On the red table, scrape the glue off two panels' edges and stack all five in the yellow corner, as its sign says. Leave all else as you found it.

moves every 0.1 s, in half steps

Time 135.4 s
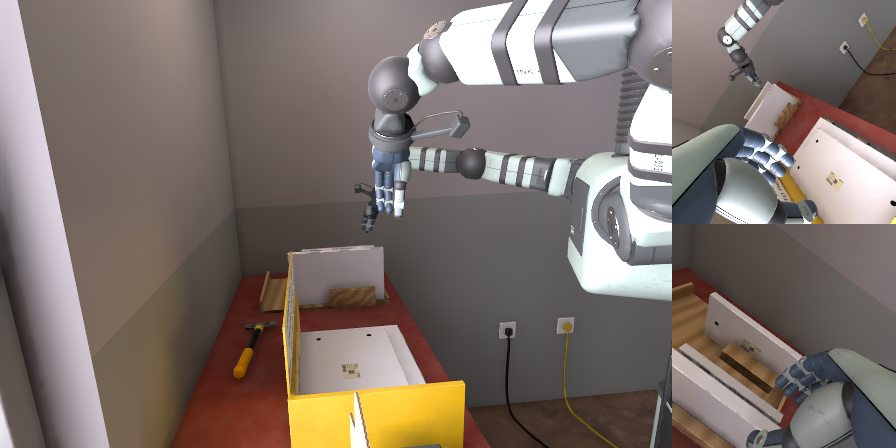C513 R524578571473596489495510599045t512510605i518568605m504568605r489569602e598523527 L523530404500600499499499400036t512485604i518436605m503436605r490436602e572482331

Re491482490
Re491482490
hold
Re492490492
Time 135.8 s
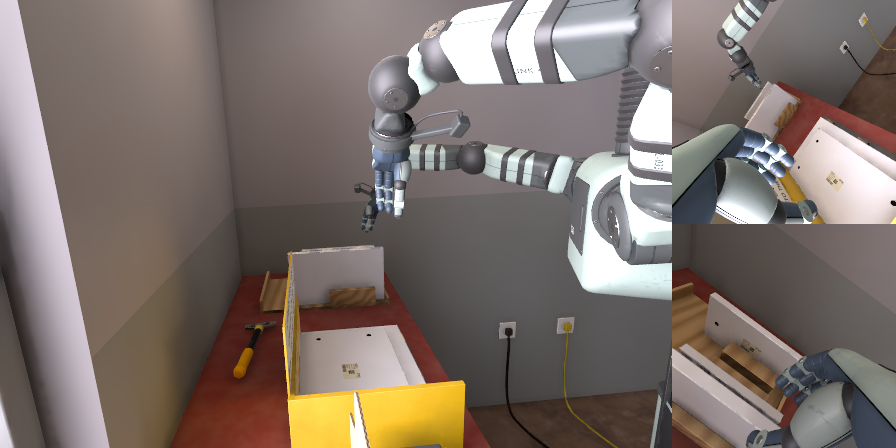C513 R524578571473596489495510599045t512510605i518568605m504568605r489569602e598519526 L523530404500600499499499400036t512485604i518436605m503436605r490436602e572482331

hold
hold
hold
B500499501
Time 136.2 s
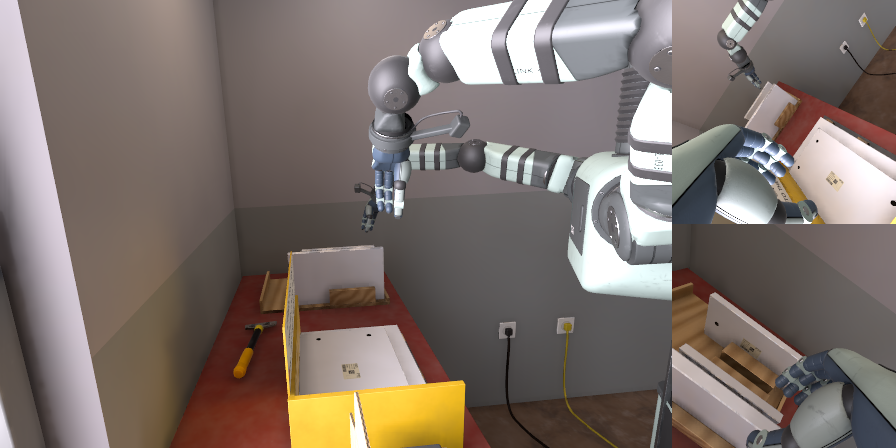C513 R524578571473596489495510599045t512510605i518568605m504568605r489569602e598517525 L523530404500600499499499400036t512485604i518436605m503436605r490436602e572482331

B503492509
B509479525
B515465541
B518457550
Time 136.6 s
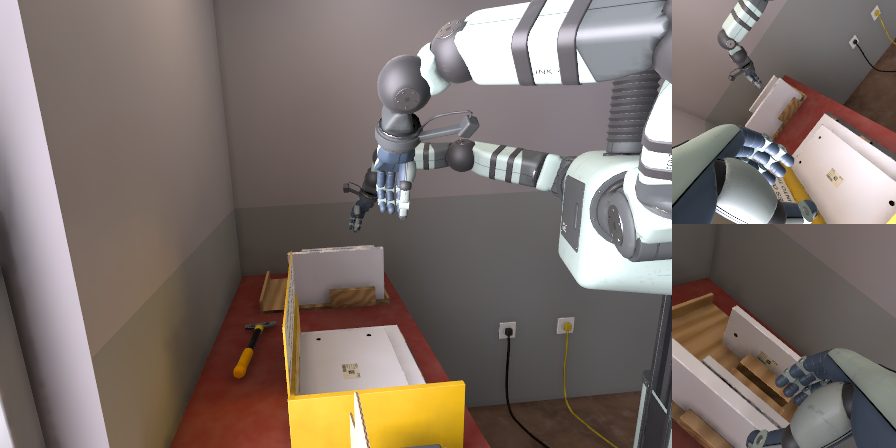C513 R510577570475596487486510599045t512510605i518568605m504568605r489569602e590518531 L524530404500600500508500400036t512485604i518436605m503436605r490436602e578482335

B518456550
B514465541
B508479524
hold
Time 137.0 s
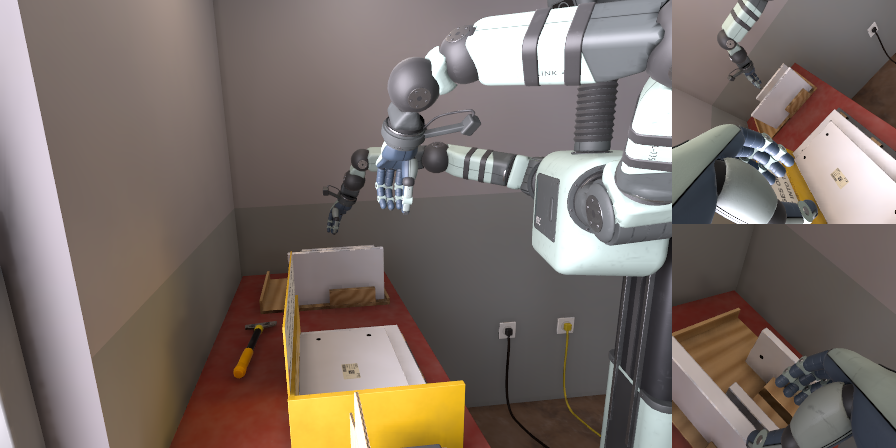C513 R495579573476596483476511596045t512510605i518568605m504568605r489569602e577517540 L525529410500600499518499402036t512485604i518436605m503436605r490436602e588482344

hold
hold
R504500499500500500500
hold
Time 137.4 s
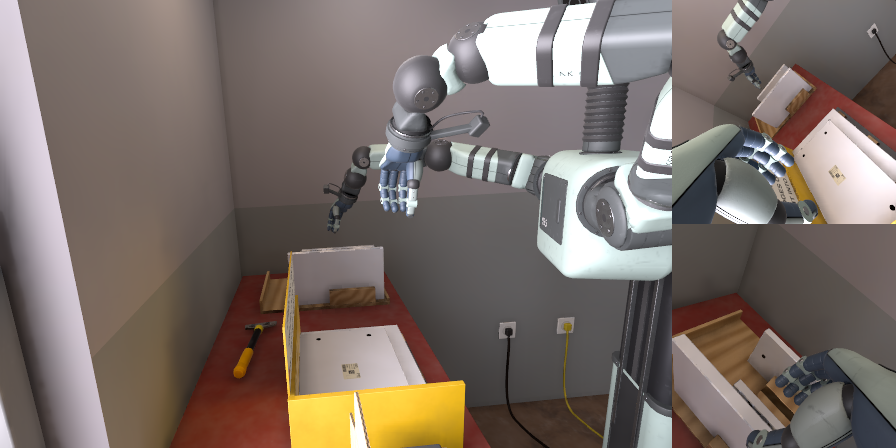C513 R495577569476596484476510597045t512510605i518568605m504568605r489569602e577517540 L526530405500600500518500402036t512485604i518436605m503436605r490436602e588482344

hold
hold
R505496497
hold
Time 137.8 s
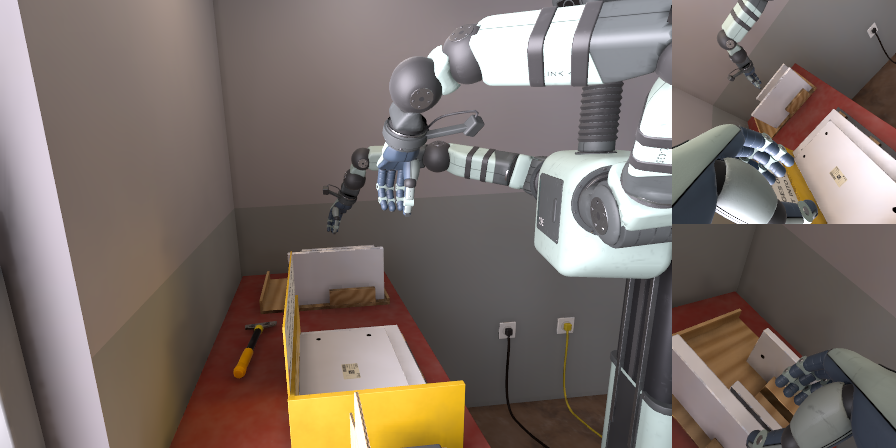C513 R495578571476596484476510597045t512510605i518568605m504568605r489569602e577518540 L526530407500600499518499402036t512485604i518436605m503436605r490436602e588482344

hold
R510524499500502498500t500503500i500497500m500497500r500497500
R515552502t501508499i500496499
R516564504500502498500t500501500i500499500m500499500r500499500
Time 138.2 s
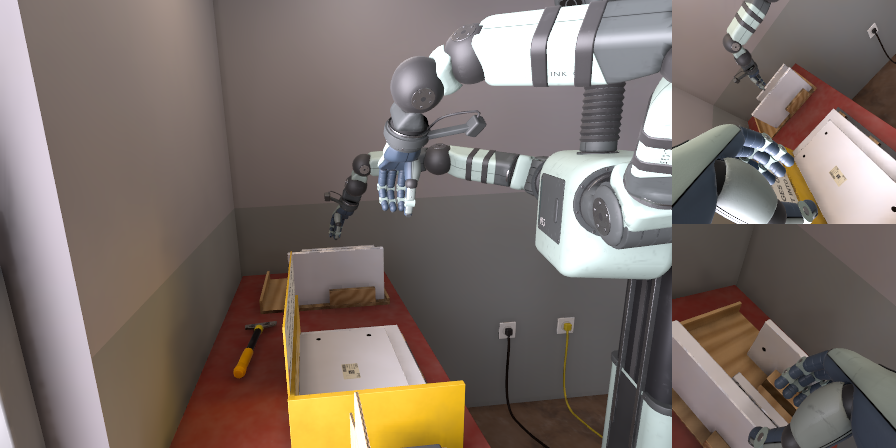C513 R497585571477596484477511597038t513514604i518565605m504566605r489567602e577520541 L526530407500600499518499402036t512485604i518436605m503436605r490436602e588482344

R513564503500502498500t500504500i500497500m500498500r500499500
R510560499t500498500i500500501m499500500
R506554499m499500500
R503548497i500501500m500501500
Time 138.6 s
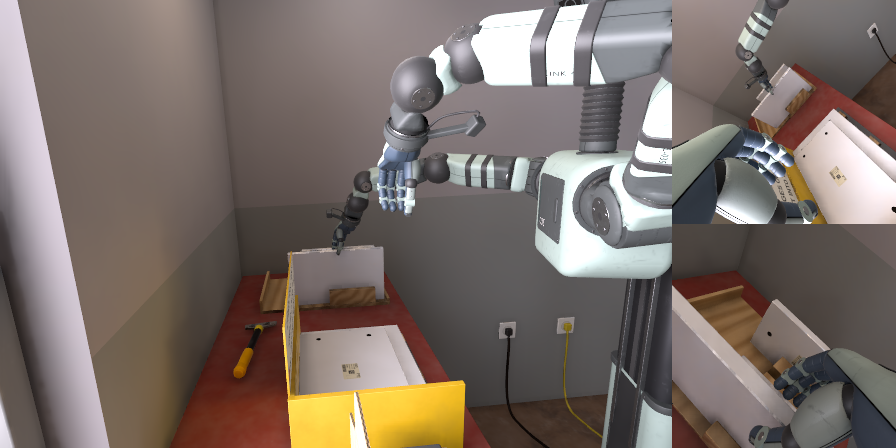C513 R498598571478596484478511597039t513513604i518565606m503566605r489566602e577526542 L526530407500600499518499402036t512485604i518436605m503436605r490436602e588482344

R503542497
R504524499
hold
hold
hold
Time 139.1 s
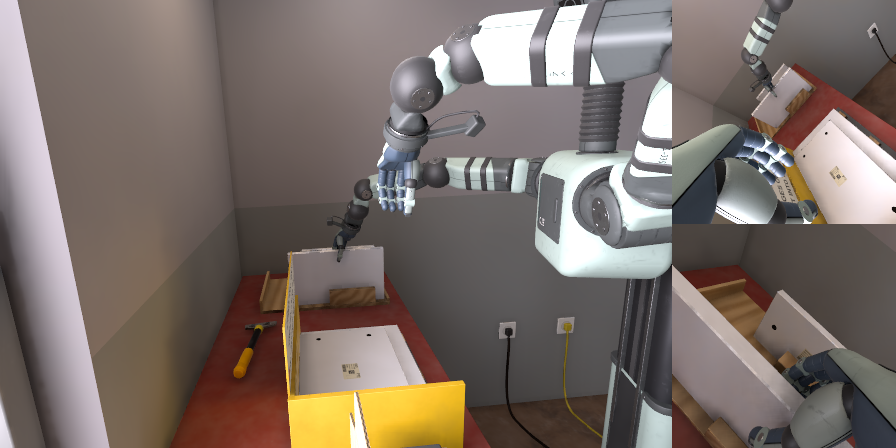C513 R498603571478596484478511597040t513513604i518566605m503566605r489566602e577530542 L526530407500600499518499402036t512485604i518436605m503436605r490436602e588482344

hold
R502498500
R502498501
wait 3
Rt500504500i500496500m500496500r500496500
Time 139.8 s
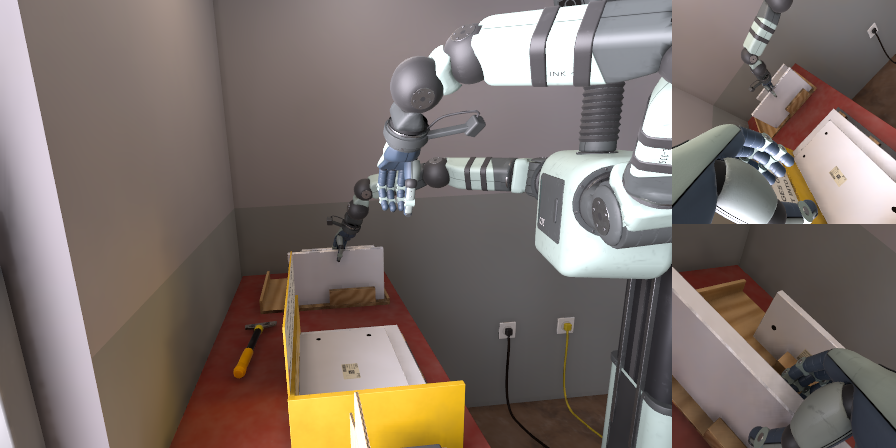C513 R498603571478596484478511597040t513513604i518566605m503566605r489566602e577530542 L526530407500600499518499402036t512485604i518436605m503436605r490436602e588482344

Rt500505500i500495500m500495500r500495500
Ri500495500m500495500r500495500
Rt500504500i500494500m500495500r500494500
Rt500504500i500494500m500495500r500494500
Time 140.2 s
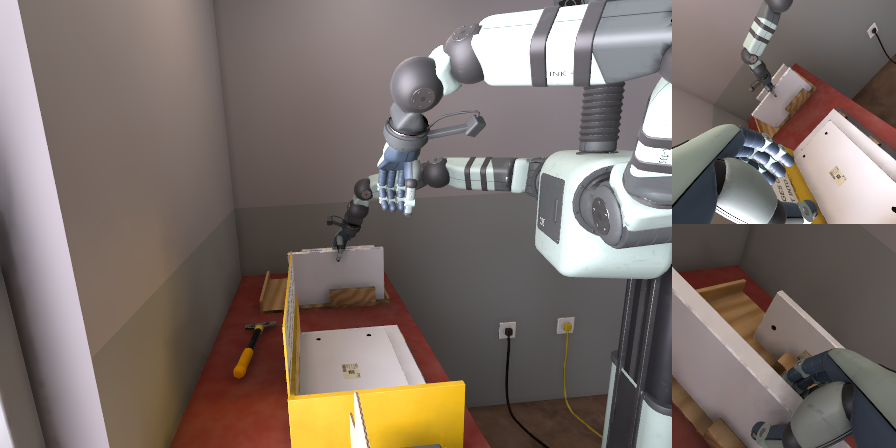C513 R498603571478596484478511597030t513518604i518560606m503560605r489560602e577530542 L526530407500600499518499402036t512485604i518436605m503436605r490436602e588482344

Rt500504500i500494500m500495500r500494500
Rt500504500i500494500m500495500r500494500
Rt500504500i500499500m500495500r500494500
Rt500504500m500495500r500494500
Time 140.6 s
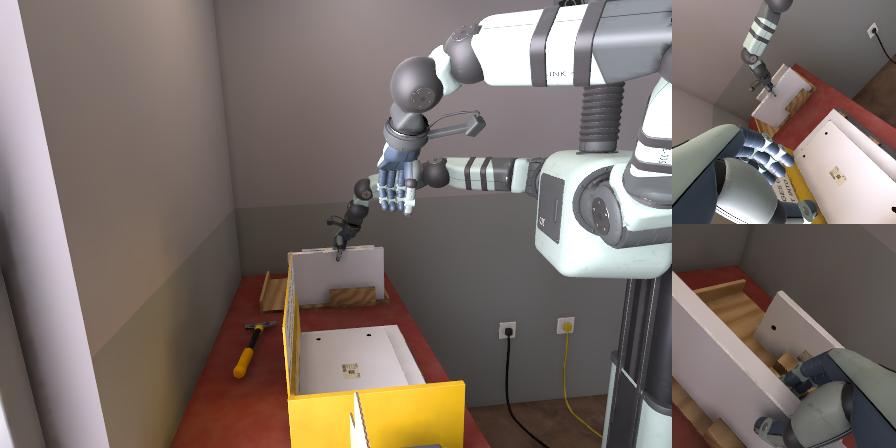C513 R498603571478596484478511597019t513522604i518554606m503554605r489553602e577530542 L526530407500600499518499402036t512485604i518436605m503436605r490436602e588482344

Rt500504500m500495500r500494500
Rt500504500m500495500r500494500
Rt500507498i500494499m500498499r500498499
Rt502521492i499487496m500495497r500497498
